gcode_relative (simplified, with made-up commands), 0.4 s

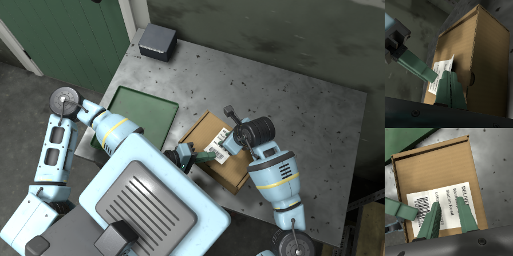R 586 -30 131, 1 40 -91, 100 -7 -2, 28. L 517 -21 120, 71 -60 -36, -42 4 -90, 0. Base. Camera 209 -174 1161, 31 23 -92, 57 -82 -1

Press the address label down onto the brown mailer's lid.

T1 G91 G1 X-1.0 Y0.5 Z-16.8 A0.0 B0.3 C-0.3 S27.7
T2 G91 G1 X0.6 Y1.0 Z-1.2
